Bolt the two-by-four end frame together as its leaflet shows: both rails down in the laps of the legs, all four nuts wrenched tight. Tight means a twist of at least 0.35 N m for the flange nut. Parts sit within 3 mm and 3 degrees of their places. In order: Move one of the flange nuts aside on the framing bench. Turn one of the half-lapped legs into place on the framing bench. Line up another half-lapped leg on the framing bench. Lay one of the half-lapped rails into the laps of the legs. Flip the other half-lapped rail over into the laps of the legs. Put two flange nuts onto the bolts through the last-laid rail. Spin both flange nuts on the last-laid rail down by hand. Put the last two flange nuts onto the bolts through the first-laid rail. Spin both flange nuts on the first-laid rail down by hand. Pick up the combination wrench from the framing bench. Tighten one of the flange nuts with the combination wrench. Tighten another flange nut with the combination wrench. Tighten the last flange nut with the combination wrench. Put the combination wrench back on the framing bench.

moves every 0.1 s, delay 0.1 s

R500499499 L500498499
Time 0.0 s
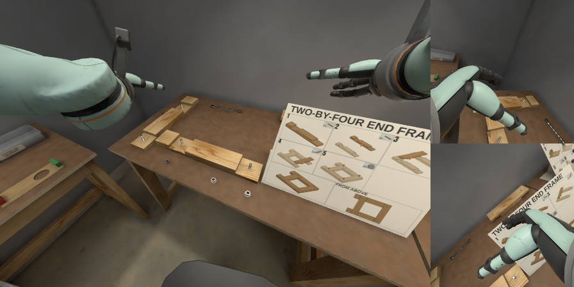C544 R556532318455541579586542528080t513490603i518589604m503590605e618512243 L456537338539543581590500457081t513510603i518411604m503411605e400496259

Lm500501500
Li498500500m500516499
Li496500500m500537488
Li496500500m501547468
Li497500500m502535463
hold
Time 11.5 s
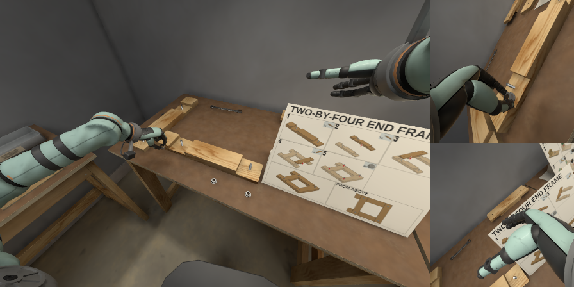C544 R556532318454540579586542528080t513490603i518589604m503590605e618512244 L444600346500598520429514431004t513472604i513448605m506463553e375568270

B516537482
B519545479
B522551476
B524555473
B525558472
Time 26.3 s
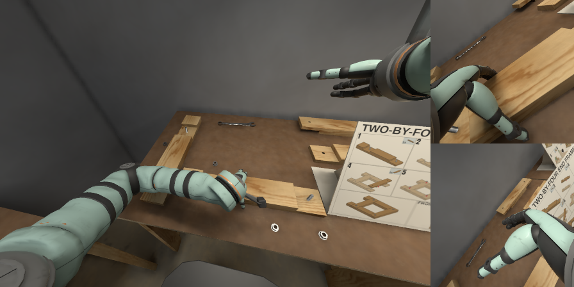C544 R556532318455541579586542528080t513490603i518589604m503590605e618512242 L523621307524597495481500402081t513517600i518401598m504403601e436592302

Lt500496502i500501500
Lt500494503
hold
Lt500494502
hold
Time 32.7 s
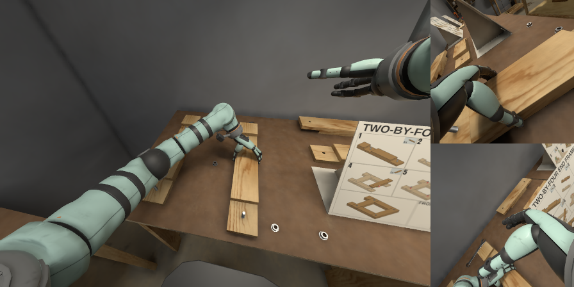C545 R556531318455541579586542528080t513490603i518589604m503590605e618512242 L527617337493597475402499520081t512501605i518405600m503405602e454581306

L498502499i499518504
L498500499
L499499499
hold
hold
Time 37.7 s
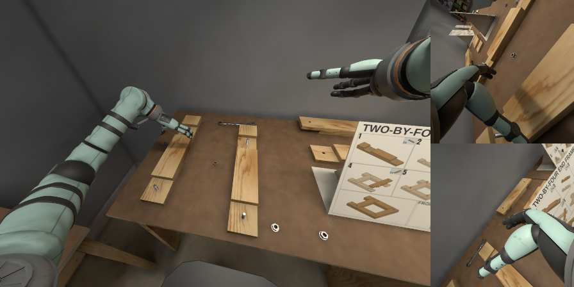C544 R556531318455541579586542528080t513490603i518589604m503590605e618512242 L455604362505598518402501520081t512528592i518394593m504394594e405581297

L496508500
L500503499
hold
hold
hold
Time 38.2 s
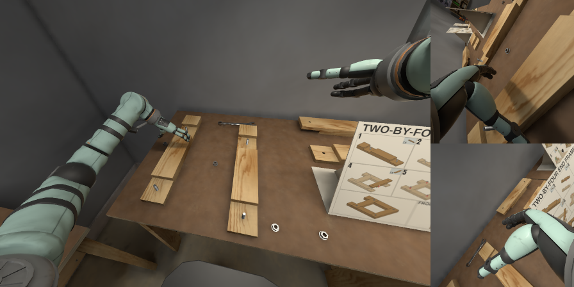C544 R556531318455541579586542528080t513490603i518589604m503590605e618512242 L453609363504598517402500520081t512528592i518394593m504394594e405582296

hold
hold
L501498499
hold
L501499499
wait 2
L500501499
L500506499
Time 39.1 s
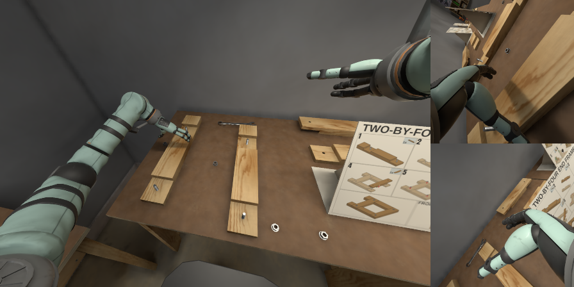C544 R556531318455541579586542528080t513490603i518589604m503590605e618512242 L453609363504598517402500520081t512528592i518394593m504394594e405582296

L500511499
L500515499
L500517498
L500516498
L501511499
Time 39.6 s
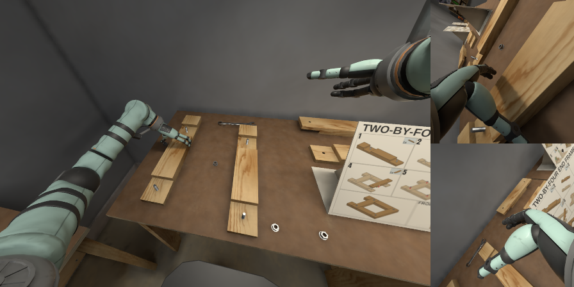C544 R556531318455541579586542528080t513490603i518589604m503590605e618512242 L453618363504598517402500520081t512528592i518394593m504394594e406586295

L500506499
hold
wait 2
Lt500496504i500505504m500504504
hold
Li500505504m500505504
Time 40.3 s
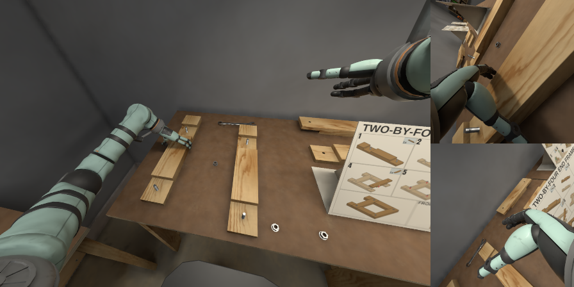C544 R556531318455541579586542528080t513490603i518589604m503590605e618512242 L453620363504598517402500520081t513527593i518395594m504394595e407588294

Lt500498501i500506504m500506504
Lt500498501i500506504m500506504
Lt500498501m500505503
L500499499t500497502i500501500m500506503
Lt500496502m500506503
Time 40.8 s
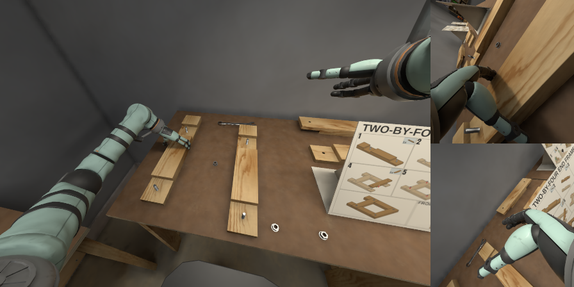C544 R556531318455541579586542528080t513490603i518589604m503590605e618512242 L453620363504598517402500520081t512522597i518401599m504403601e407588294

Lt500496502i500500499m500501500
Lt500496502m500500499
Li500499500
Lt500497501i500498499
Lt500497501
Lt500498501m500501500
hold
Lt500499501m500501500
Lm500501500
Lm500500501
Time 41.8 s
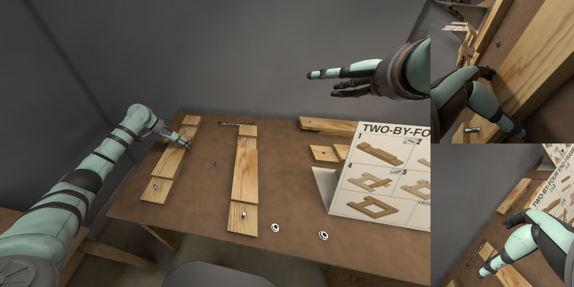C544 R556531318455541579586542528080t513490603i518589604m503590605e618512242 L453620363504598517402500520081t512514601i518399597m504403601e407588294

Li500503502m500502501
Lt501488503i500510505m500507502
Lt501474504i500517506m500512502
Lt501464502i499523506m500515502
Li499520504
Lt501471500
hold
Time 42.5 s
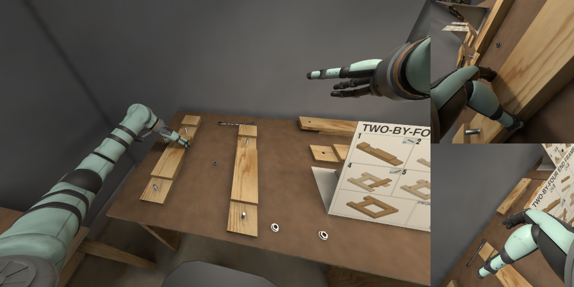C544 R556531318455541579586542528080t513490603i518589604m503590605e618512242 L453620363504598517402500520081t513503604i517407601m503407602e407588295

Li500518504
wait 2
L499496498
L499492496
L499487490
L498482485
L499483481
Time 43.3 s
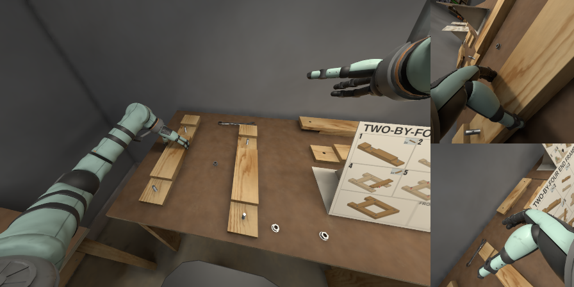C545 R556531318455541579586542528080t513490603i518589604m503590605e618512242 L453619361503598517402500520081t513504604i518407601m504407602e405587293

L499486480
L499492485
L499497491
L500498495
hold
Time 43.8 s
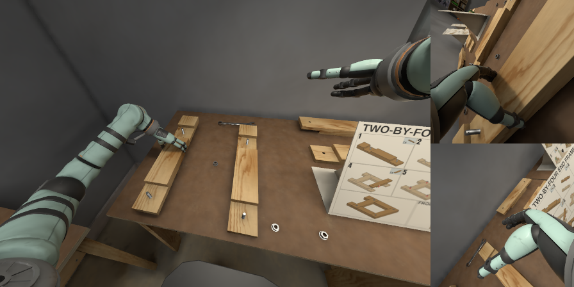C544 R556531318455541579586542528080t513490603i518589604m503590605e618512242 L452615353503598518402500520081t514504604i518407601m504407602e399587288

L501496498
hold
hold
hold
L501498499
L501500499
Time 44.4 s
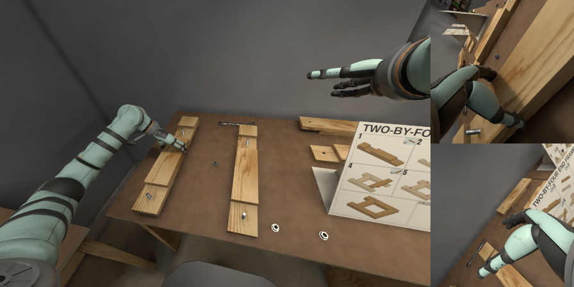C545 R556531318455541579587542528080t513490603i518589604m503590605e618512242 L452615353504598517402500520081t514504604i518407600m504407602e398587288

L501502498500500501500t499470499
L501504498e506507500
L501504498e506507500
L501503498
L501501498
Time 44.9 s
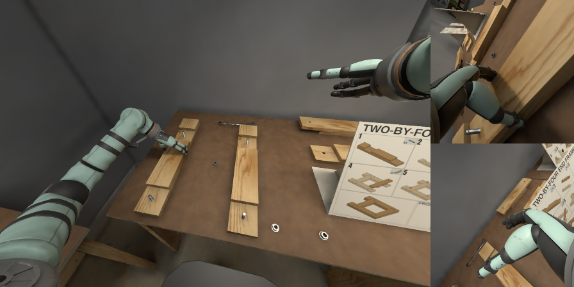C545 R556531318455541579587542528080t513490603i518589604m503590605e618512242 L452619353503598517402499520081t514503604i518406600m504406602e400590287

L501499498
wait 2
L500496498
L500495498t499472499m500513502
L500495499
hold
L500497498500501500500
hold
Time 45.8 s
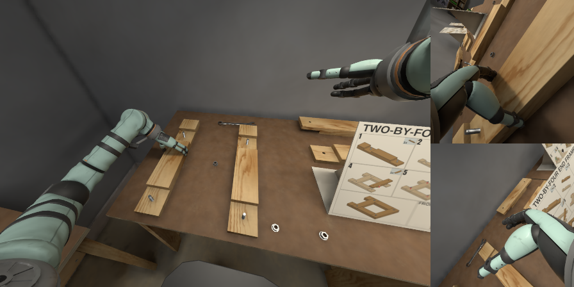C545 R556531318455541579587542528080t513490603i518589604m503590605e618512242 L452620353503598517402499520081t513503604i518406600m504406602e400590287

hold
L500499499t498478501i500515504m500510502
Lt499493501i500505502m500503501
Lt500501500i500499500m500499500
Lt500501500i500499499m500499499
Lt500501500i500499498m500498498
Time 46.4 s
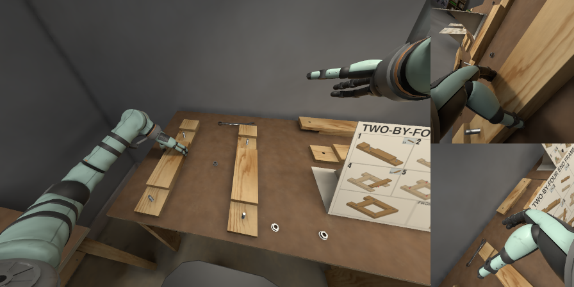C544 R556532318455541579586542528080t513490603i518589604m503590605e618512242 L452620353503598517402499520081t513504604i518405600m504405602e400590288

Lt500501500i500498498m500498498
Lt500506499i500493496m500494496
Lt500514495i500488492m500489492
Lt499519491m500488492
Lt500515491i500493495m500493495
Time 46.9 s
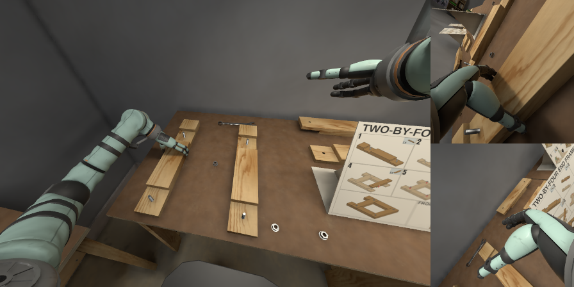C544 R556532318455541579586542528080t513490603i518589604m503590605e618512242 L452620353503599517402499520081t513512603i518397595m504398597e400590288

Lm500499500
Lt498503497m500503502
Lt500501498i500501501
Lt500500499i500503502
Lt501500500i500504504
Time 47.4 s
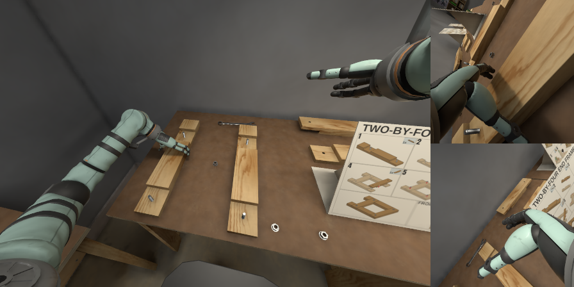C544 R556532318455541579586542528080t513490603i518589604m503590605e618512242 L452620353503599517402499520081t512527594i518391590m504394594e400590288

hold
Li500502502
hold
L501495499
L501490499
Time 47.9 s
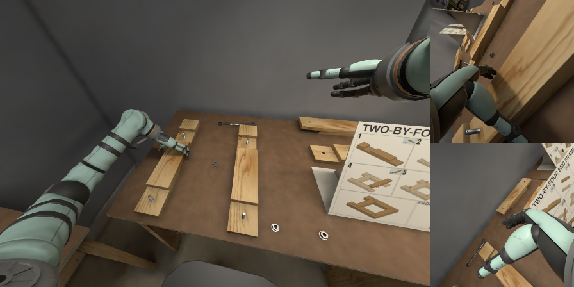C544 R556532318455541579586542528080t513490603i518589604m503590605e618512242 L452620353503599517402499520081t513526594i518395594m504394595e400590288

L500482498
L500475498
L500469500500498500500
L500465500499496500500
L501466502499491499500
